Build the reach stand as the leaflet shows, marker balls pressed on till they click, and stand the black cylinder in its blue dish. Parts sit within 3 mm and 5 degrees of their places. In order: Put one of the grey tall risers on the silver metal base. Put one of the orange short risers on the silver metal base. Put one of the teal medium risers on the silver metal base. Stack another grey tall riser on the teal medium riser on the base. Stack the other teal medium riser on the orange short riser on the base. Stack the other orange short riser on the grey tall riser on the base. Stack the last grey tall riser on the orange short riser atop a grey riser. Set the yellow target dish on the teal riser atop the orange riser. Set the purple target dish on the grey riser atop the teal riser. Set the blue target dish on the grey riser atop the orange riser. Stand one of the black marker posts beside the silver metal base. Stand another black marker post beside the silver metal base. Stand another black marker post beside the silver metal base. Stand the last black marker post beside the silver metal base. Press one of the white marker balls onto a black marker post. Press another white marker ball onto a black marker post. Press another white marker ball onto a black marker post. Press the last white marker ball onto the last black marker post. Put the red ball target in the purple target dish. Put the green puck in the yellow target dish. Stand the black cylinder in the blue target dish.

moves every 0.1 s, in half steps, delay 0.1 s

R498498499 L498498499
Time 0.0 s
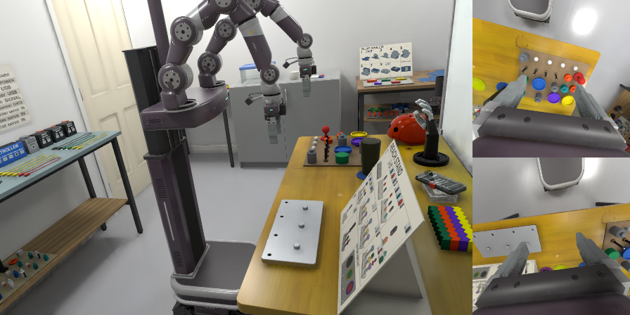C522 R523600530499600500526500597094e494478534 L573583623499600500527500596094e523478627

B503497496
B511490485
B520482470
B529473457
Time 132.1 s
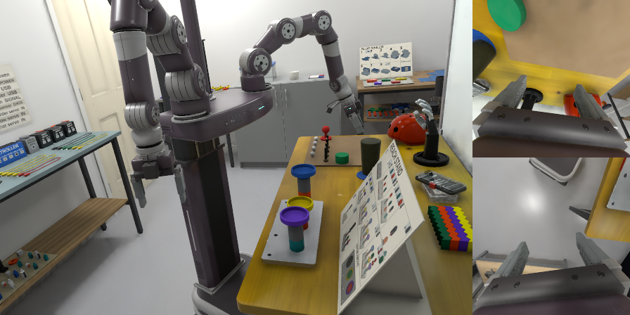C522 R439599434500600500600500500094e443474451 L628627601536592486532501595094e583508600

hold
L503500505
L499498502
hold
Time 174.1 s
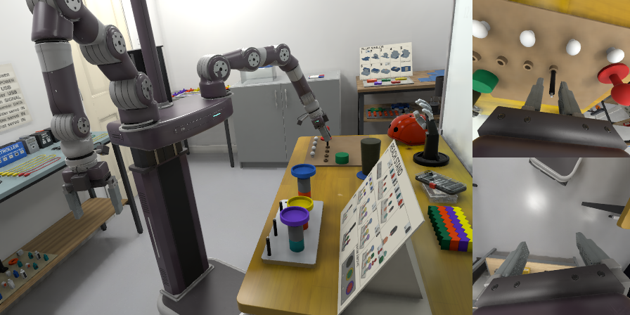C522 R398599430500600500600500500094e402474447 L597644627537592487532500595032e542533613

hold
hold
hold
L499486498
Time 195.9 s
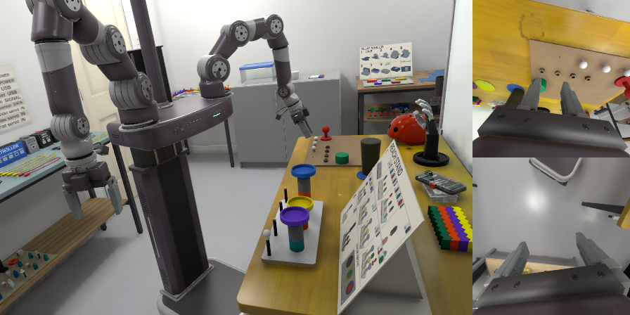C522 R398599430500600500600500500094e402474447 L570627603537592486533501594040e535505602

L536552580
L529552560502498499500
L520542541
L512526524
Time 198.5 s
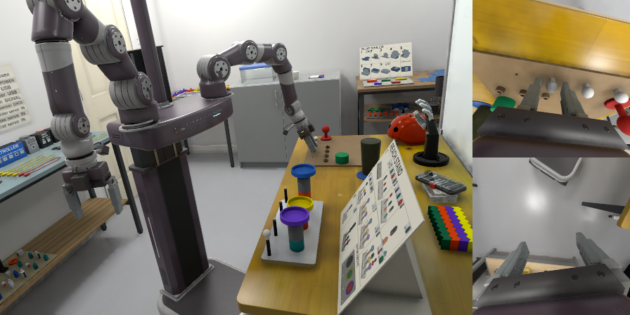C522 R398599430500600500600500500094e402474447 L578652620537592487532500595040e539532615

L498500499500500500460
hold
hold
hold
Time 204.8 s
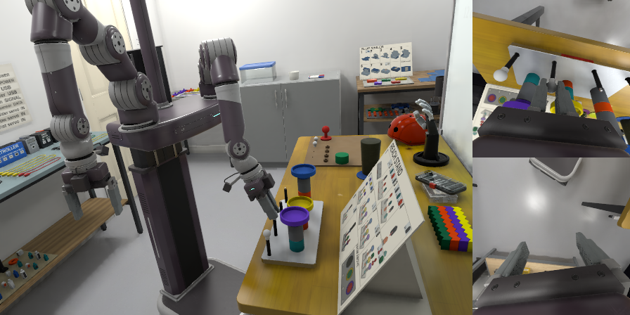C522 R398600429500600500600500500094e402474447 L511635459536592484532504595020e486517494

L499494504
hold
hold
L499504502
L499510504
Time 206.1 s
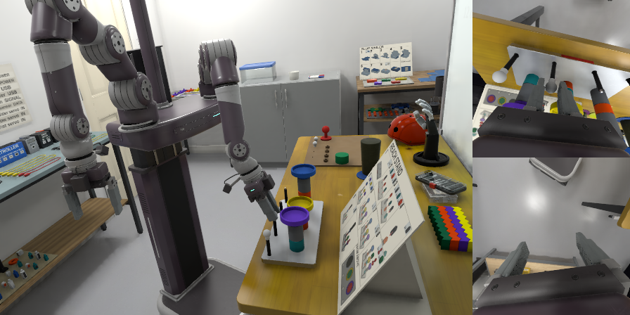C522 R398600429500600500600500500094e402474447 L511636459536592484532504595040e486518494

hold
hold
hold
L496476505
L493452509
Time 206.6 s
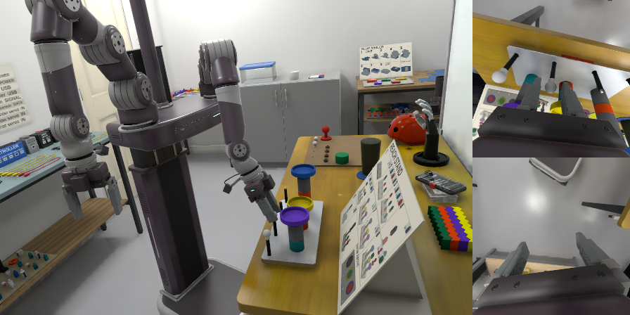C522 R398600429500600500600500500094e402474447 L511636459536592484532504595040e486518494

L496430524
L503420542
L514434568
L527460590502500501500
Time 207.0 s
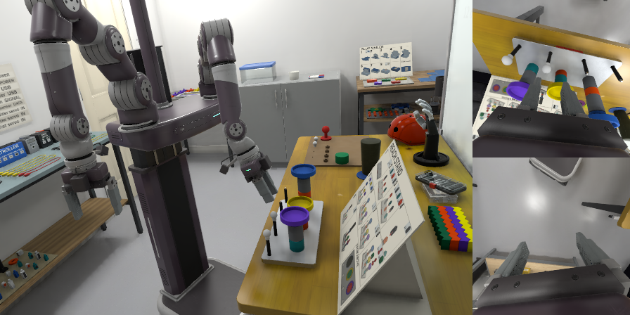C522 R398600429500600500600500500094e402474447 L511620465536592483532505595040e485504498

L535484599
L538502602
L540510602502498499500
L540510602
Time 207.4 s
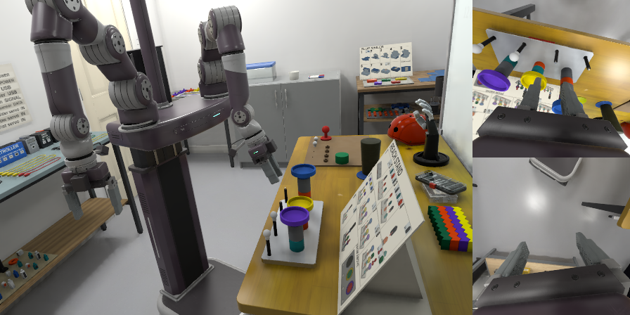C522 R398599429500600500600500500094e402474447 L518618486536592484532504594040e492496508

L540510602
L542510603
L543510601e560508546
L541510600502500499500e565510549
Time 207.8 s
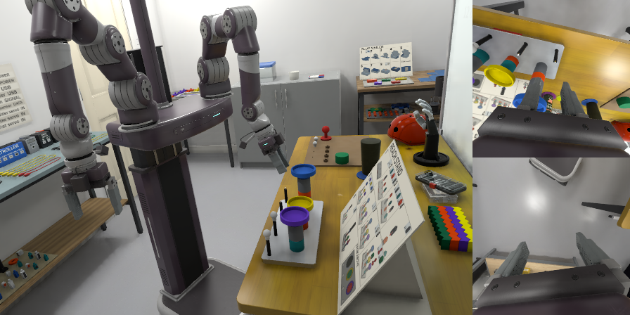C522 R398599429500600500600500500094e402474447 L527620508536592484532504595040e503497519

L543510601e569512558
L545510602
L545510602502498499500
L543510601
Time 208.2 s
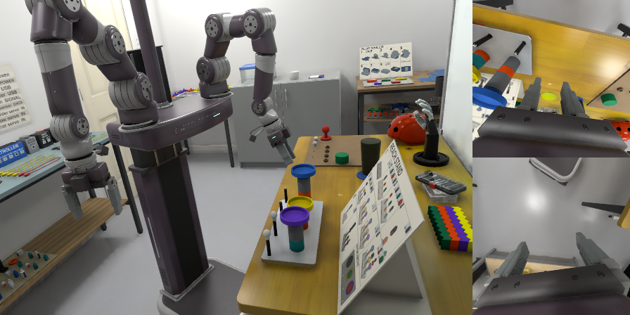C522 R398600429500600500600500500094e402474447 L536623529535592484533504594040e519500533

L543510601
L545508602503498497500
L545508602
L543510601
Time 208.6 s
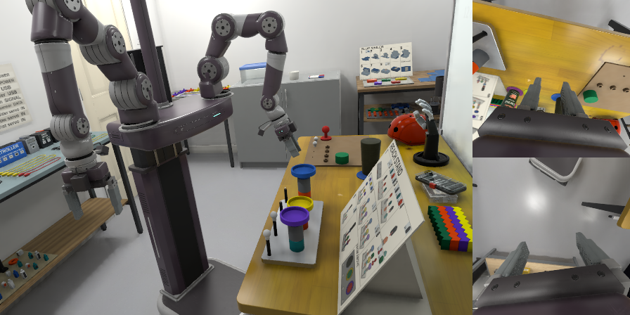C522 R398599430500600500600500500094e402474447 L546625551536592485532503595040e531502555

L543510601502500499500
L545508602
L543508601
L543510601504498501500
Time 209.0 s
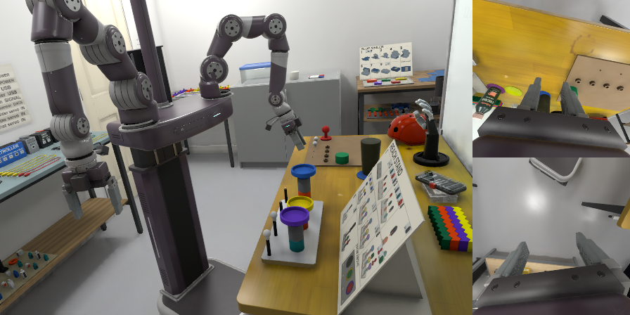C522 R398599430500600500600500500094e402474447 L555627572536592485533503594040e535504579

L543510601
L543508599
L543508599
L543508601502500499500
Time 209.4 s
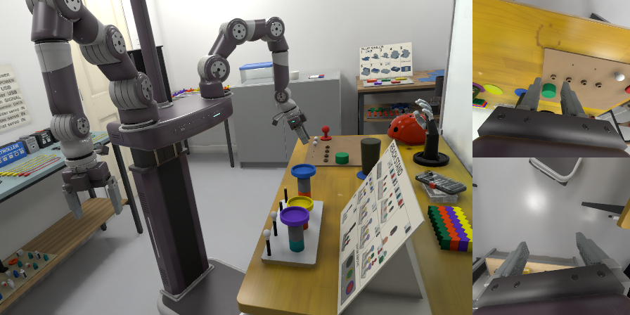C522 R398599430500600500600500500094e402474447 L565630593536592485532502595040e535507596

L545508602
L545508600502498499500
L544508597
L544508597
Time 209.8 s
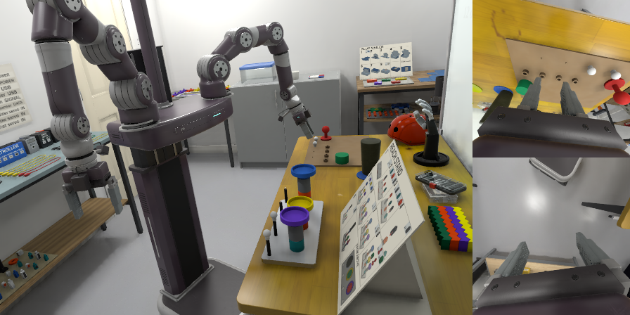C522 R398599430500600500600500500094e402474447 L574632615537592486532502595040e536511610

L542510595504500499500
L538514587
L525526561
L514534531
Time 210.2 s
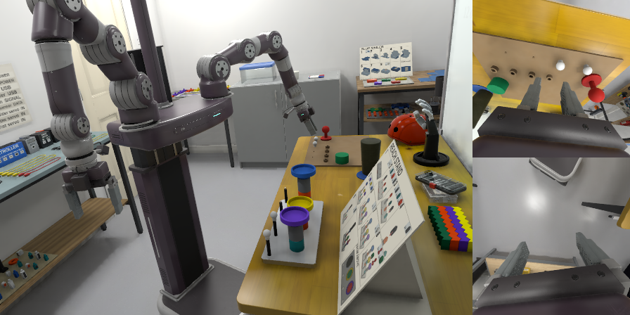C522 R398599430500600500600500500094e402474447 L582636634536592487533501594040e535520620

L507526512
L503514505
L502506501
hold
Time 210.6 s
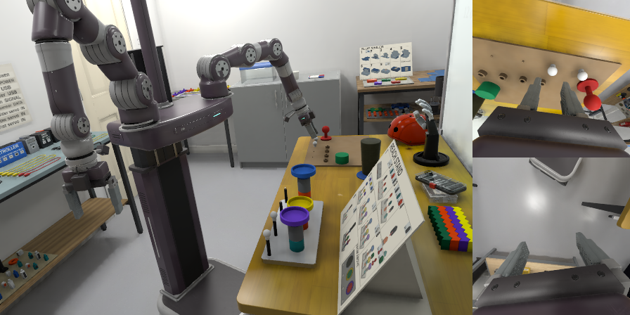C522 R398599430500600500600500500094e402474447 L583641637537592487533500595040e535527622

L500498500
hold
hold
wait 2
L499498496
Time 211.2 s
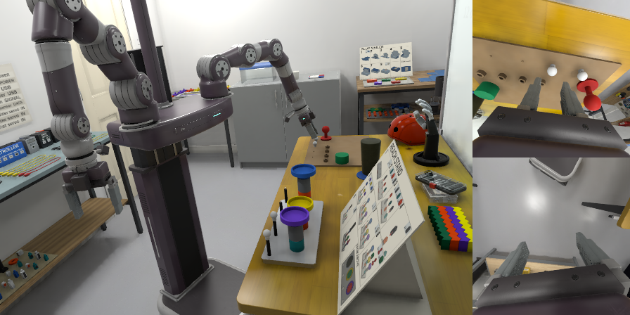C522 R398599430500600500600500500094e402474447 L584641637537592488532500595040e535528621

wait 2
L498498499
hold
L498500499
L498514499
L498528499
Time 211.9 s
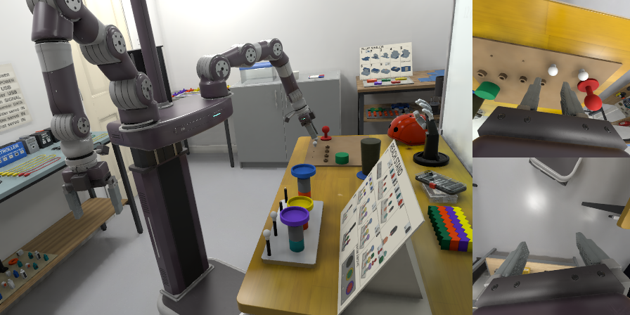C522 R398599430500600500600500500094e402474447 L584641636537592488532500595040e535528621

L498538501
L498540501
L498530499
L498518499
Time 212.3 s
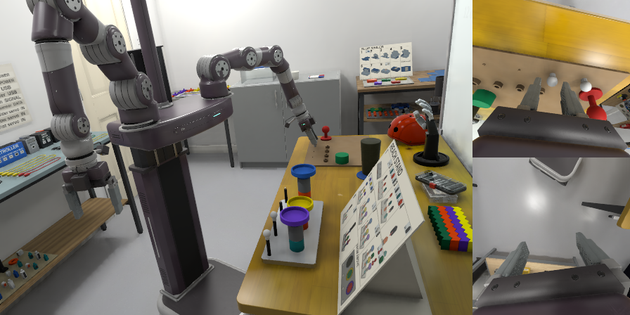C522 R398599430500600500600500500094e402474447 L583649636537592487533500595040e535536622

L498508499
hold
hold
L500498500500498500460
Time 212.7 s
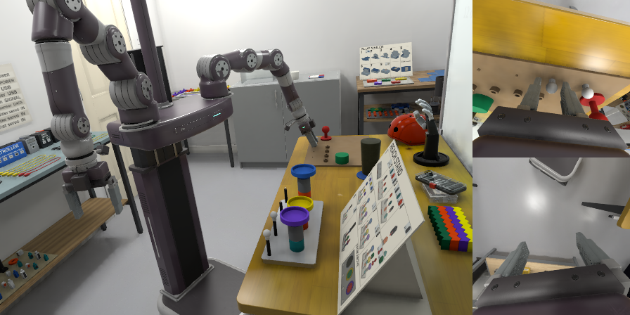C522 R398599430500600500600500500094e402474447 L583652636537592487532500595040e535538622

hold
L500498500500500500500
hold
L499494498
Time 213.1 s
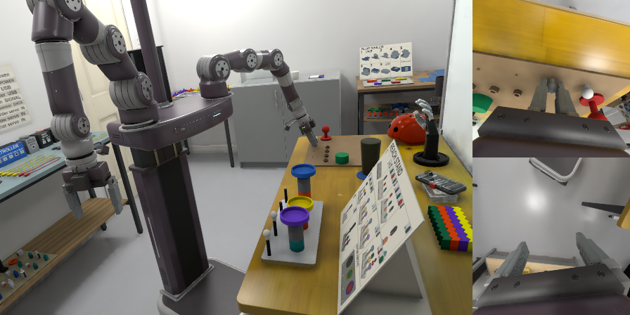C522 R398599430500600500600500500094e402474447 L583652636537592488532500595020e535538622

L496478491
L491464479
L478466446
L464476413
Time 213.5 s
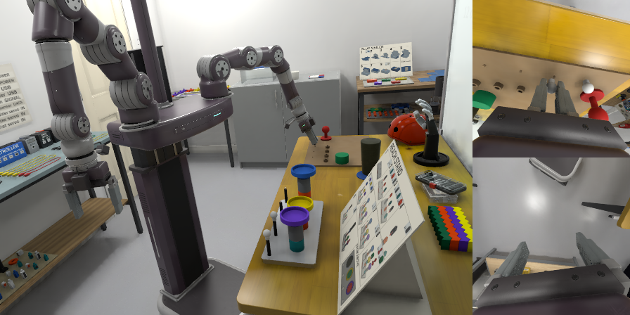C522 R398599430500600500600500500094e402474447 L583648635537592488532499595020e536533621

L457484401
L455486398
L455486398
L455486398
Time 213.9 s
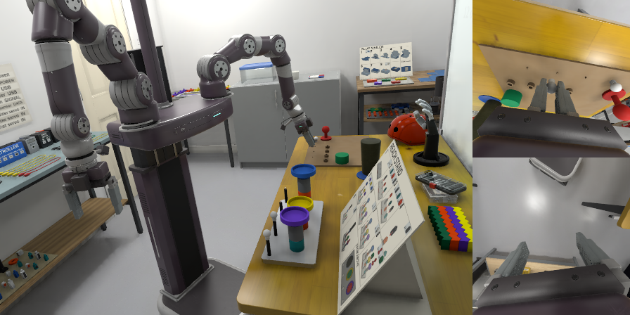C522 R398599430500600500600500500094e402474447 L574644615537592488531499595020e538523612

L455488398
L458488397
L458486397
L457486399
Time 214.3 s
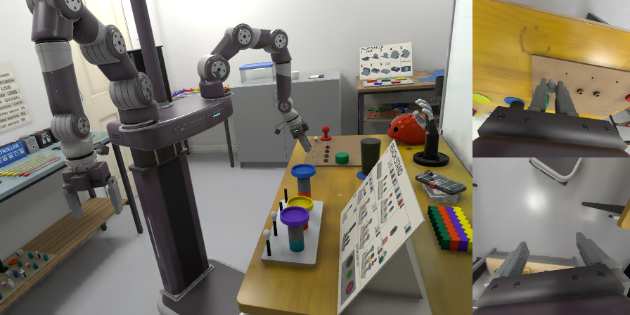C522 R398599430500600500600500500094e402474447 L565641592537592488531499595020e538518597

L457488401
L457488401
L457486399
Re500500500 L457486399e499492392
